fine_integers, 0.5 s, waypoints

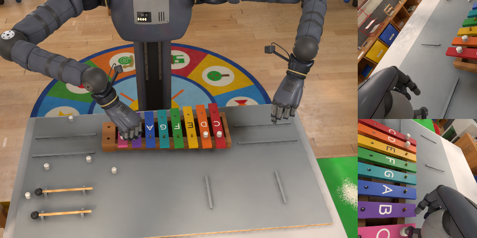R 525 -90 90, -5 -9 -99, 48 87 -10, 14, tips 16 26 125, 15 68 125, 6 43 74, -10 40 66, -22 39 60. L 522 375 140, 0 0 -100, -84 55 0, 14, tips 15 -27 124, 15 -68 126, 6 -43 74, -10 -40 66, -22 -39 59. Camera 1476 -10 1104, -70 6 -71, 7 100 1
52531,-8988,9038,-7766,-30089,1561,1406,1559,2620,12491,1503,6757,12488,636,4294,7360,-1003,4008,6588,-2160,3899,5956,52170,37516,14039,14900,-27641,-40,1403,1514,-2662,12404,1481,-6786,12573,593,-4343,7414,-958,-4021,6599,-2165,-3923,5926

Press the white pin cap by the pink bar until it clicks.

52519,-9058,7320,-7786,-30149,1417,1338,1441,2679,12379,1492,6708,12479,623,4320,7316,-1008,4021,6549,-2139,3894,5958,52161,37487,14015,14883,-27627,-78,1400,1527,-2654,12407,1456,-6793,12569,577,-4345,7428,-958,-4022,6611,-2133,-3928,5851
